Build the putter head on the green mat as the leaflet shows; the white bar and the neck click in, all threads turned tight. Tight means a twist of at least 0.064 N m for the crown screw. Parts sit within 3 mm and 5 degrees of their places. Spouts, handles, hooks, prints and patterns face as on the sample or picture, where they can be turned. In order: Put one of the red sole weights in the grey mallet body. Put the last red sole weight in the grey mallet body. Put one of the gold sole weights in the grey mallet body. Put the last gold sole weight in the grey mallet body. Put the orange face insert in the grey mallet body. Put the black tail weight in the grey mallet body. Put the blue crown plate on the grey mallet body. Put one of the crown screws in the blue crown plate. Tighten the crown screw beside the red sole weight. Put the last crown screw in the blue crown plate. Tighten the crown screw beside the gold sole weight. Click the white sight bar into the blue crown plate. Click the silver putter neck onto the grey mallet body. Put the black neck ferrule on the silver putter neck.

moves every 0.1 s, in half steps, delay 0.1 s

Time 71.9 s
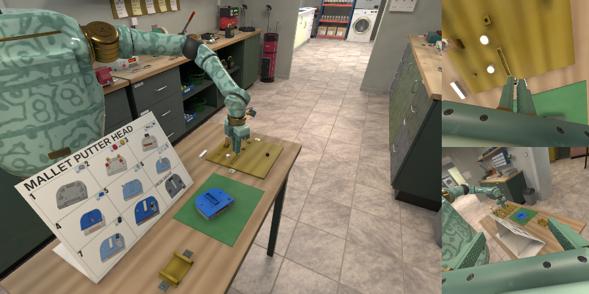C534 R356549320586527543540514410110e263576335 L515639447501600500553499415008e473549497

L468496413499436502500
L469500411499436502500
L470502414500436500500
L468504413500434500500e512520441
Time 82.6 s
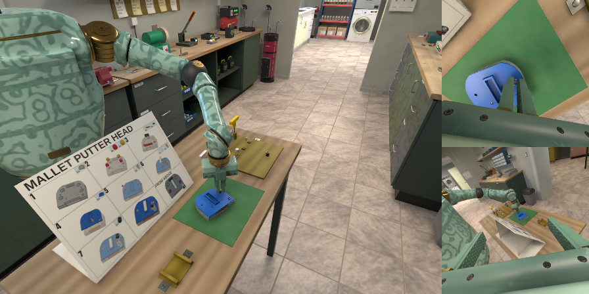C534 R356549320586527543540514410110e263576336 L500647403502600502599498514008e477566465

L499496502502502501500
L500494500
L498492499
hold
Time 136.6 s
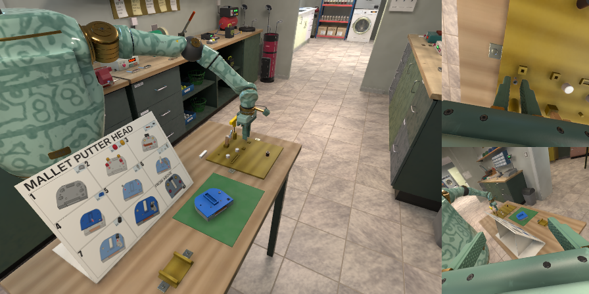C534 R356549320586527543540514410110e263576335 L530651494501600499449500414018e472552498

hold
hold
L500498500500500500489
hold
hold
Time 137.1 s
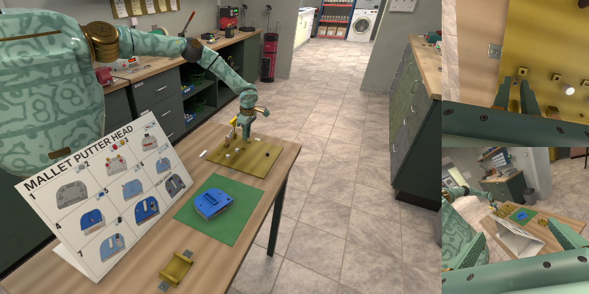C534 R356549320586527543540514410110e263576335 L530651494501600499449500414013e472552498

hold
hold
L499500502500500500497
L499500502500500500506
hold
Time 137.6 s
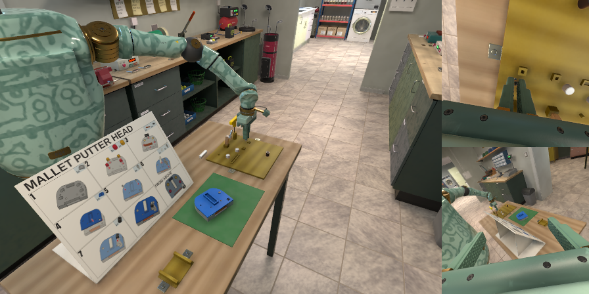C534 R356549320586527543540514410110e263576335 L530651494501600499449500414007e472552498

hold
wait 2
L500486500
L498470493500498500500
L487464470500486500500
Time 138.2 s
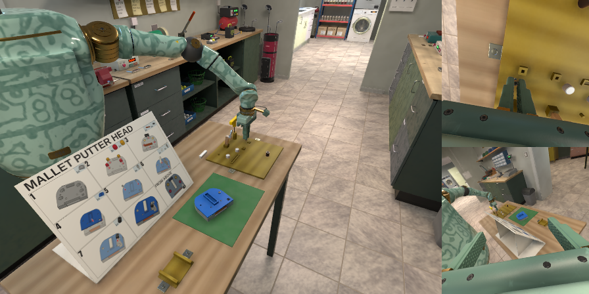C534 R356549320586527543540514410110e263576335 L530650494501600499449500414008e472551499

L476466446500472500500
L467474427500464500500
L463482417499458502500
L461486413499456502500
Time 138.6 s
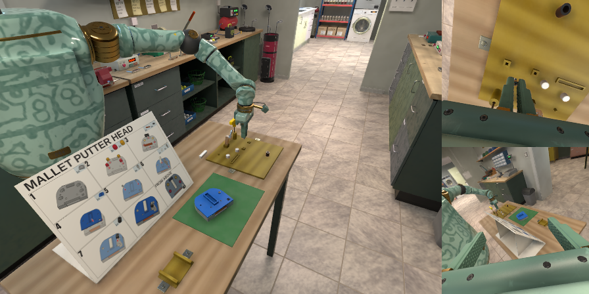C534 R356549320586527543540514410110e263576335 L526644484502600500464500407008e470546504

L460488414500456500500
L460488414500456500500
L461490415500456500500
L461490415499456502500
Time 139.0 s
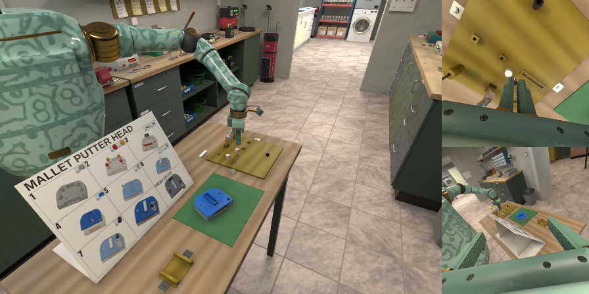C534 R356549320586527543540514410110e263576335 L516641464501600500499500400008e471545502

L460492414499456502500
L460492414500456500500
L460494414500458500500
L460496414500456500500
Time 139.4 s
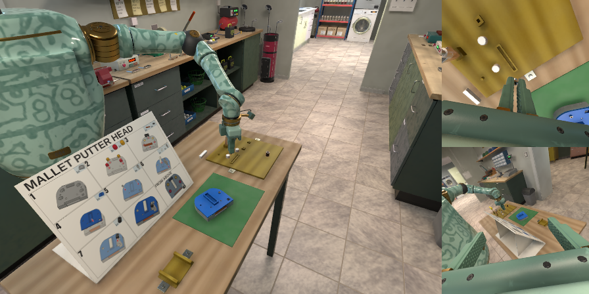C534 R356549320586527543540514410110e263576335 L509639448501600500527499404008e473547498

L461498415499456502500e519508452
L461498415497458500500
L461498415500458500500
L461502415500456500500
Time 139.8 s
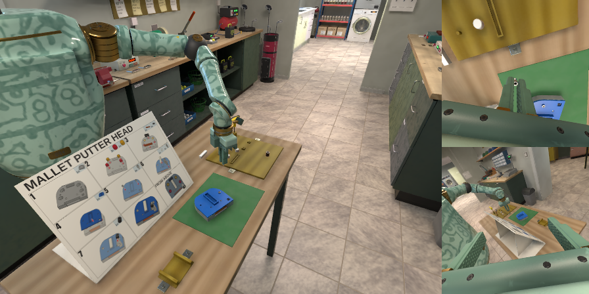C534 R356549320586527543540514410110e263576335 L501638429501600499555499417008e477549488

L460504414500456500500
L460504414500456500500
L460502414500456500500
L461502415498458499500
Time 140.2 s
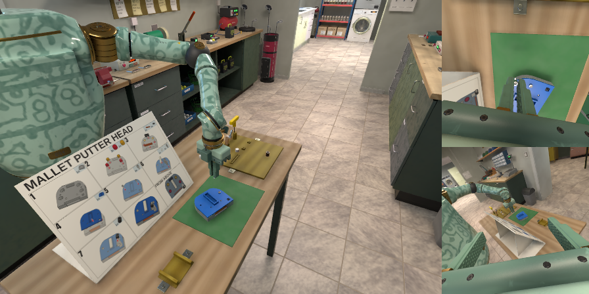C534 R356549320586527543540514410110e263576335 L492639409501600500581499442008e480555471

L462504418498458499500
L464512425498460499500
L470518437500468500500
L482522461499480502500
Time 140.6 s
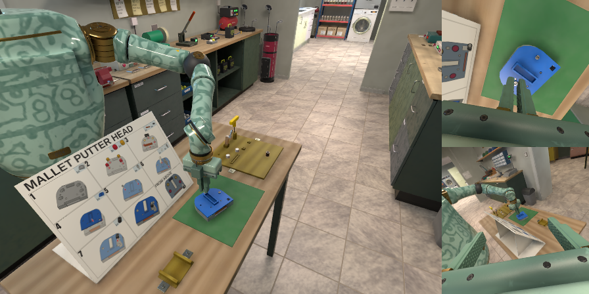C534 R356549320586527543540514410110e263576335 L486640394501600500594499465008e479558460

L494524485
L500518500
hold
hold
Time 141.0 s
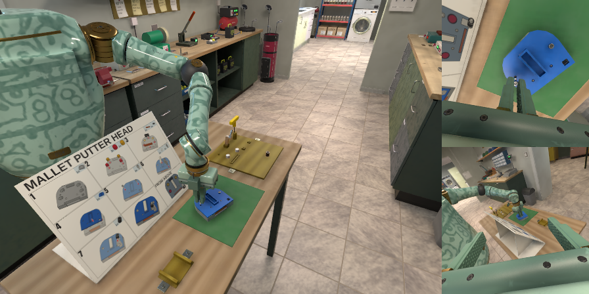C534 R356549320586527543540514410110e263576335 L483645389501600499596499473008e478562455

hold
L499504502
L499508502503500500500
L499510502
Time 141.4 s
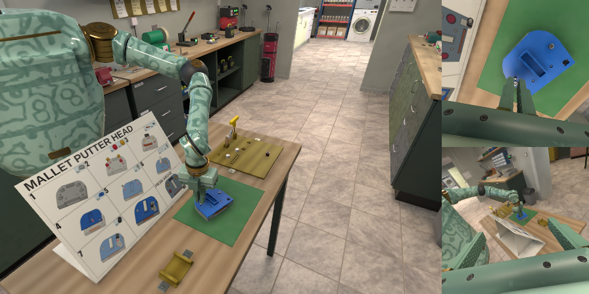C534 R356549320586527543540514410110e263576335 L483645389501600499596499473008e478562455

L500510500
L500510500
L500510500
L499508502
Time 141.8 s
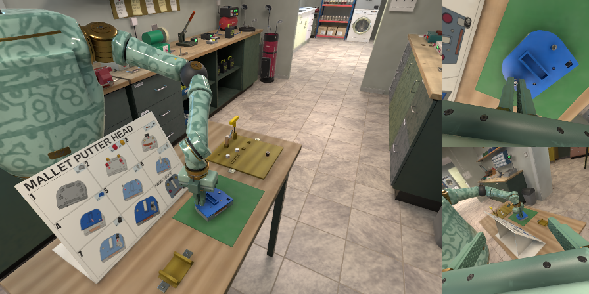C534 R356549320586527543540514410110e263576335 L483648389501600501596499473008e477564454

hold
hold
L499500502500532500500e503490492
L499500502502568501500
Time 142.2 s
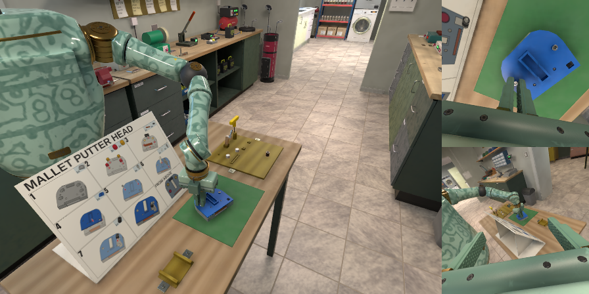C534 R356549320586527543540514410110e263576335 L483649389501600500596499473008e477564454

L499500502502596501500
L499500502500612500500
L499500502500620500500
L500500500502622501500
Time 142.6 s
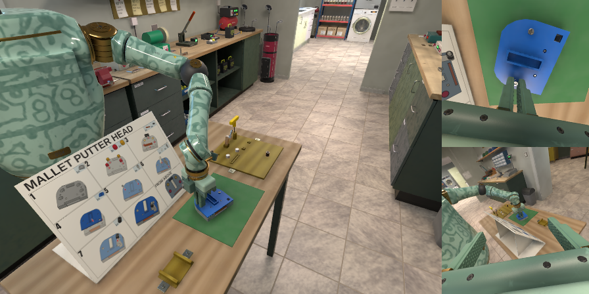C534 R356549320586527543540514410110e263576335 L483649389501600500562499421008e478561452

L500500500502622501500
L502500501500622500500
L502500501500620500500
L502500501500622500500e503480490
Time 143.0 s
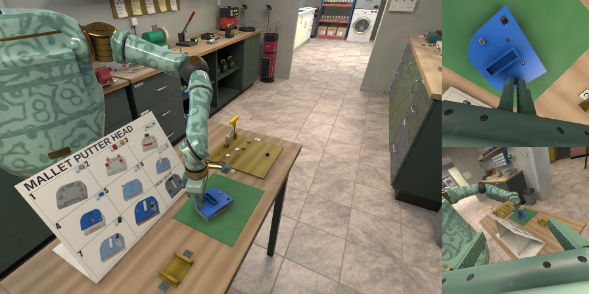C534 R356549320586527543540514410110e263576335 L483649389502600500478500402008e479558451

L500500500500622500500
L500500500500622500500
L500500500500622500500
L500500500500622500500
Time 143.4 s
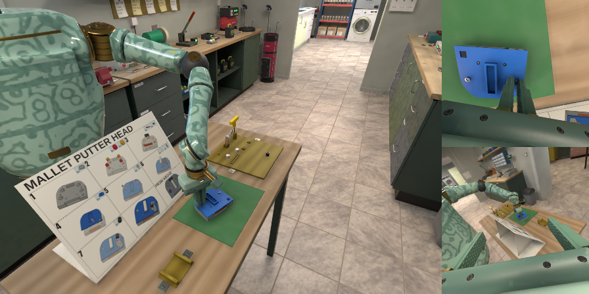C534 R356549320586527543540514410110e263576336 L483649389502600499411501455008e479554449

L500498500500622500500
L500498500500620500500
L500498500500622500500
L500498500501622498500
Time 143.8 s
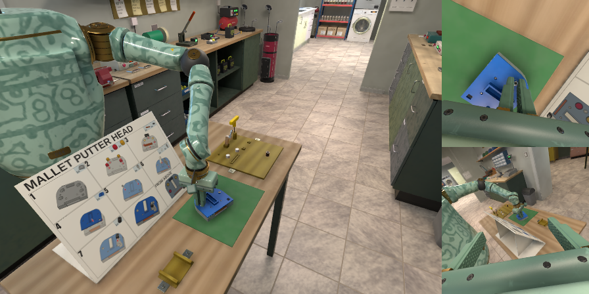C534 R356549320586527543540514410110e263576336 L483649389501600498414502551008e480551448

L500498500501622498500
L500498500500622500500
L500498500500620500500
L498498499500622500500
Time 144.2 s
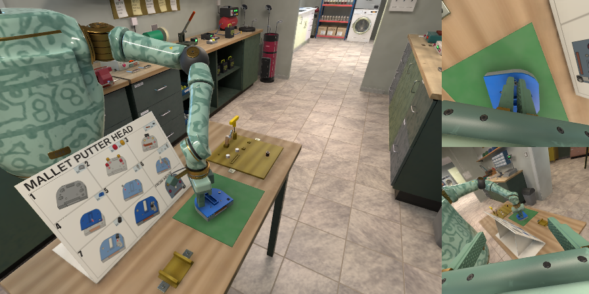C534 R356549320586527543540514410110e263576336 L484649389501600498474502597008e480550446

L498498499502622501500
L500498500502620501500e499498494
L499498502500604500500
L499498502500584500500
